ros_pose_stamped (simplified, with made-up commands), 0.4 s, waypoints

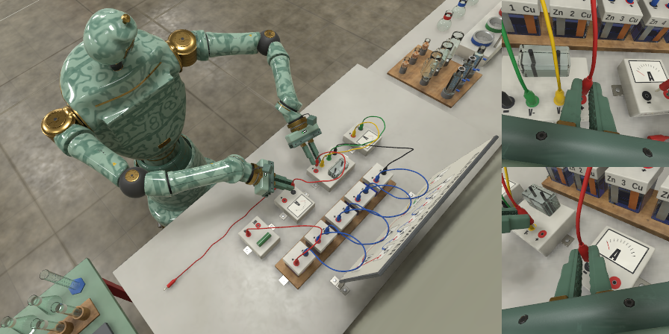R 686 177 873, 58 58 -57, 71 -70 1, 10. L 683 309 871, 79 -21 -58, -25 -97 0, 10. Base. Camera 1043 -190 1854, -44 28 -85, 68 72 -11
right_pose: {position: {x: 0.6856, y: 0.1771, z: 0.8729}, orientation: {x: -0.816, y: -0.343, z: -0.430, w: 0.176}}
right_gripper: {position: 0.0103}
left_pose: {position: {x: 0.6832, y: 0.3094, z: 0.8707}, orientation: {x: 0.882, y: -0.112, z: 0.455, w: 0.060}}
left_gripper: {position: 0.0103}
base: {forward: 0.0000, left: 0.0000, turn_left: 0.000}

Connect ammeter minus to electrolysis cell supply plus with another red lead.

right_pose: {position: {x: 0.6859, y: 0.1798, z: 0.8525}, orientation: {x: -0.816, y: -0.343, z: -0.431, w: 0.176}}
right_gripper: {position: 0.0005}
left_pose: {position: {x: 0.6840, y: 0.3072, z: 0.8515}, orientation: {x: 0.881, y: -0.112, z: 0.455, w: 0.060}}
left_gripper: {position: 0.0004}
base: {forward: 0.0000, left: -0.0001, turn_left: 0.000}
